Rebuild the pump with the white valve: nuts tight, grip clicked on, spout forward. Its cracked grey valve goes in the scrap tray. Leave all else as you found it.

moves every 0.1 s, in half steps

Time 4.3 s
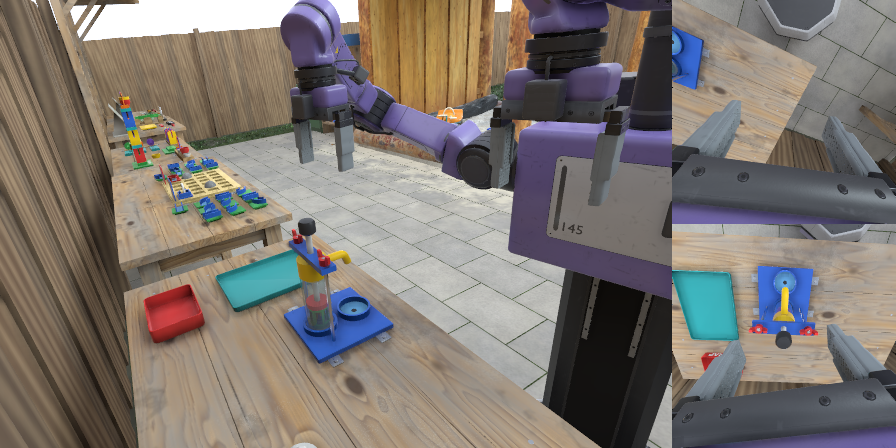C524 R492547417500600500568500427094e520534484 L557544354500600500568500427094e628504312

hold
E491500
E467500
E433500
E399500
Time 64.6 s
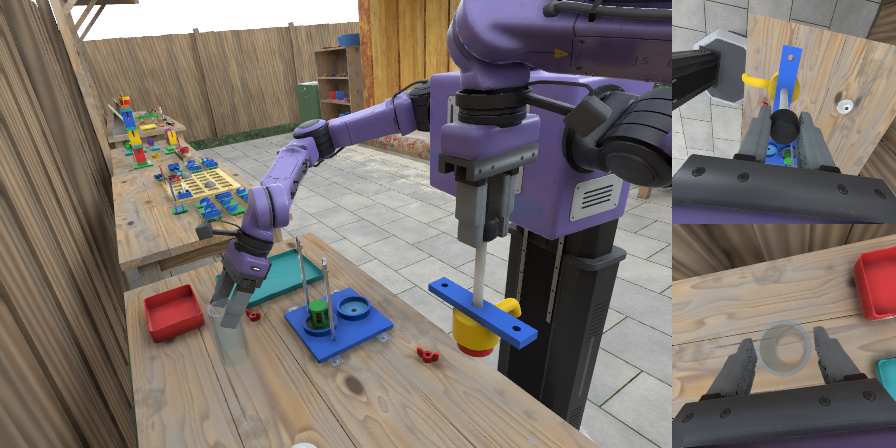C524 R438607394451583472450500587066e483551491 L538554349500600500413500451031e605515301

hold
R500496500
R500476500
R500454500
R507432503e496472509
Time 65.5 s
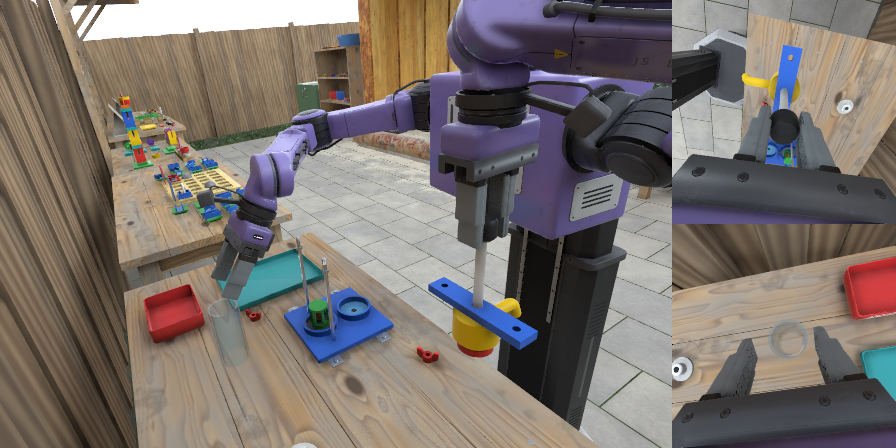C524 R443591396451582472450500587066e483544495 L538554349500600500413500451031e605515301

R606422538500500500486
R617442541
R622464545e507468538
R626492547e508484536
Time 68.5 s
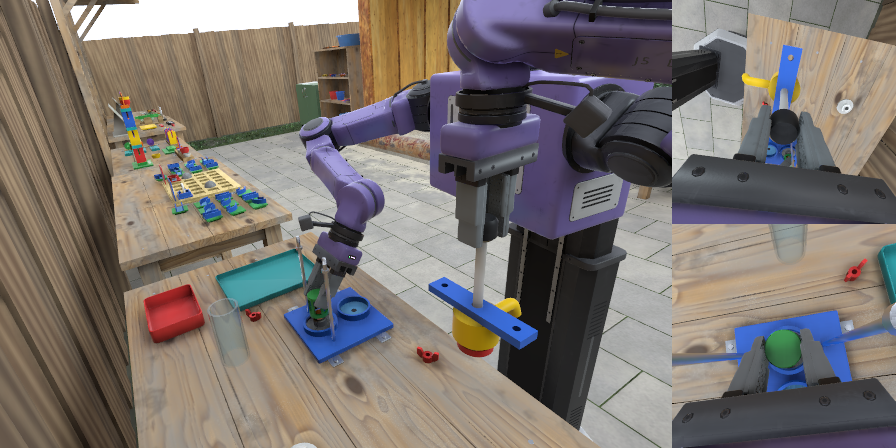C524 R480613410451582472451500587038e486552505 L538554349500600500413500451031e605515301

R500474500
hold
hold
hold
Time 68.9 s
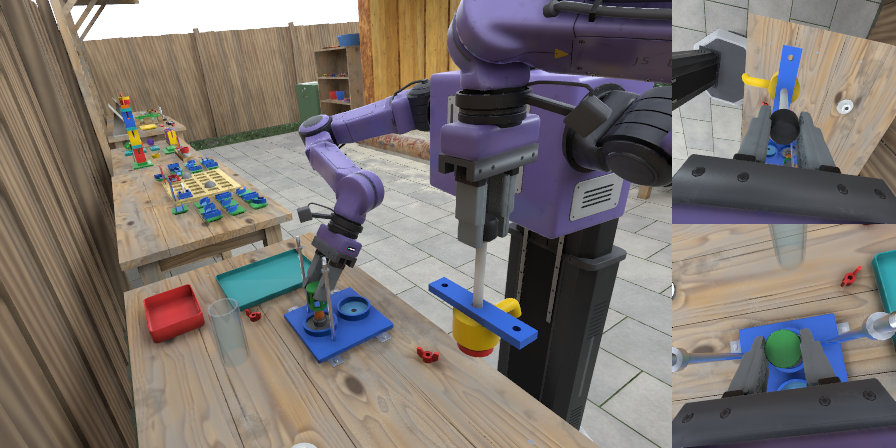C524 R480610410451582472451500587038e486551505 L538554349500600500413500451031e605515301

R525500513
R554500522
R586508508e498520479
R604514478e493534438
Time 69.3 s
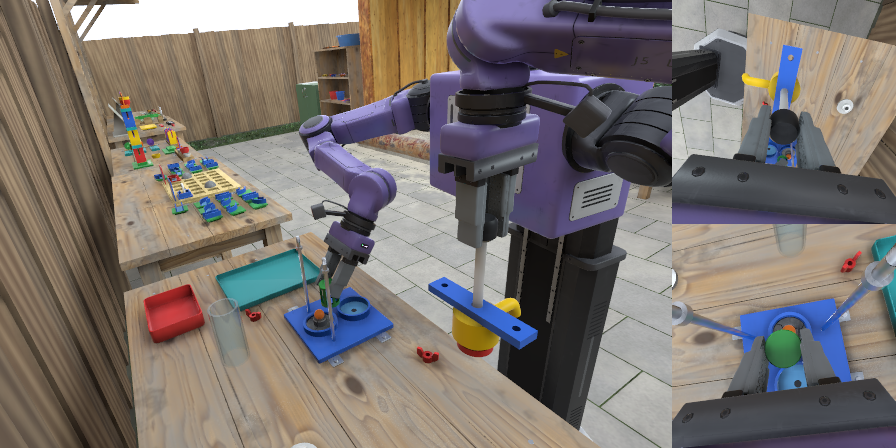C524 R488610411451582472451500587038e486551506 L538554349500600500413500451031e605515301

R598522432e489544386
R584526395e494544355
R568530371e505540340
R562532365e521540345
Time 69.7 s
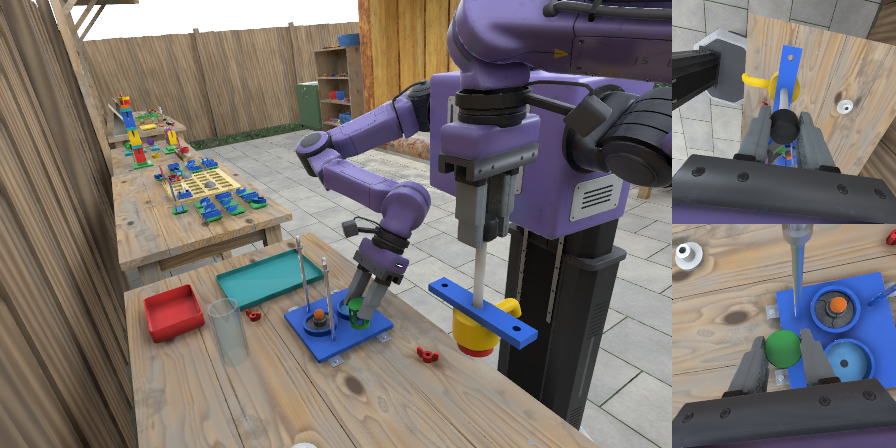C524 R501615396451583473451499587038e485558485 L538554349500600500413500451031e605515301

R556538374e530536362
R548546392e537538387
R532550427e532532427
R517550462e522526464
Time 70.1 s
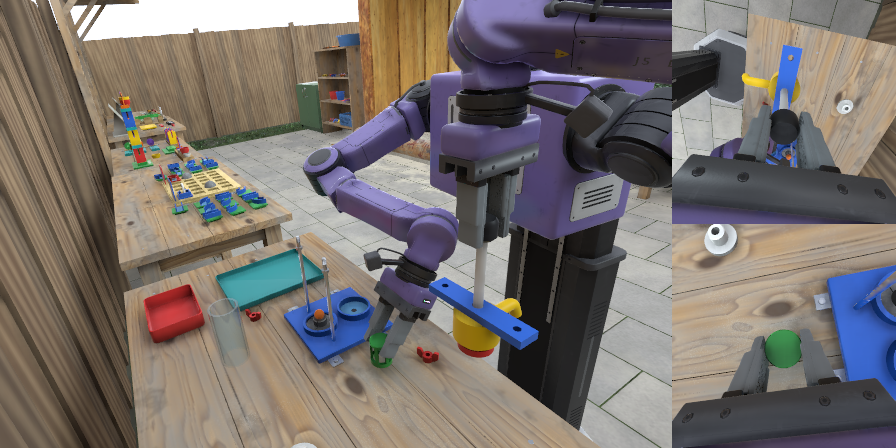C524 R508622379450583473451499587038e490564465 L538554349500600500413500451031e605515301

R506536487
hold
hold
hold
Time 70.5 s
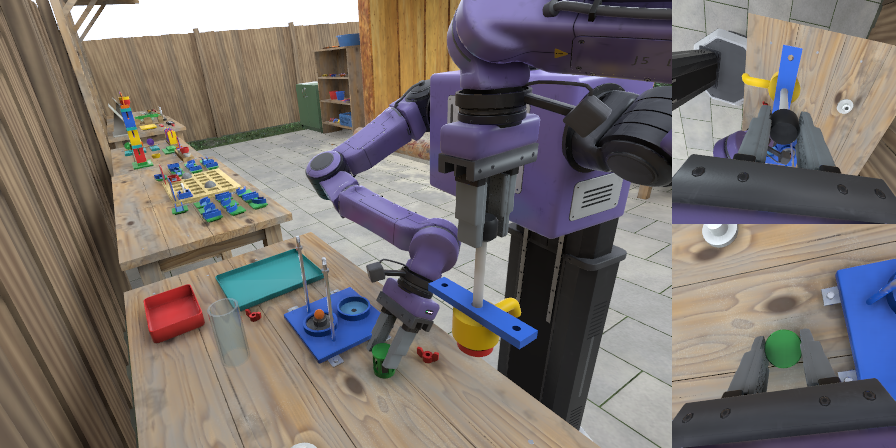C524 R509625379451582472451500587038e492566464 L538554349500600500413500451031e605515301

hold
R500500500500500500514
hold
hold
hold
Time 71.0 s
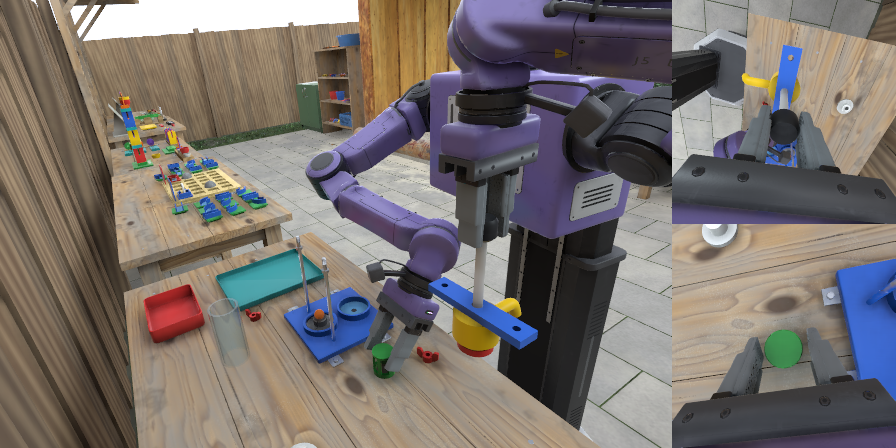C524 R509625379451582472451500587052e492566464 L538554349500600500413500451031e605515301

R500496500
R500476500
R498454504
R490438522e482476521
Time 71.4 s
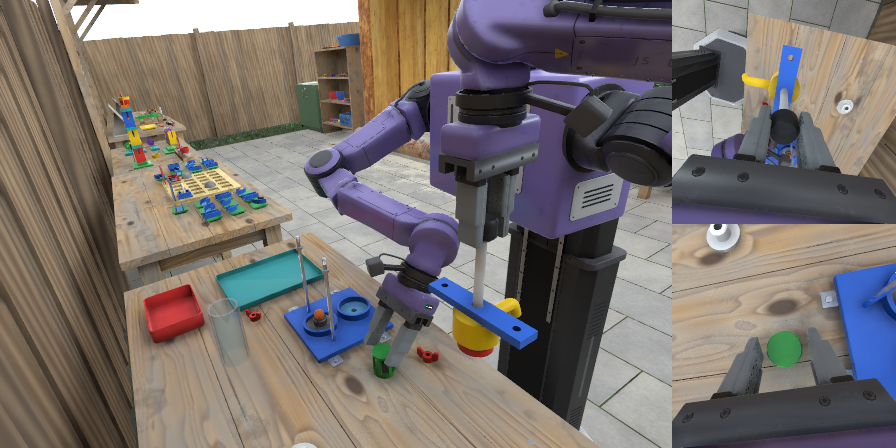C524 R508621379451582472451500587052e491565464 L538554349500600500413500451031e605515301

R482436545e475474546
R471448579e471474581
R461462607500500500482e470472612
R453472626e477472636
